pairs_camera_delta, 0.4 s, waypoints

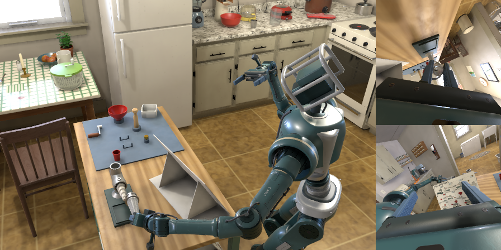R 277 -203 1749, -67 46 -58, -70 -12 71, 110. L -208 374 1453, -57 9 82, -79 -35 -51, 23. Base. Camera 1248, 0 -84 -54

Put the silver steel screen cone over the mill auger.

R: position x=+0 y=+0 z=+0 | L: position x=-17 y=+23 z=+13 rotation rx=+0.1 ry=-2.8 rz=-4.6 grip=-23 | base forward=+0 left=+0 turn_left=+0.0
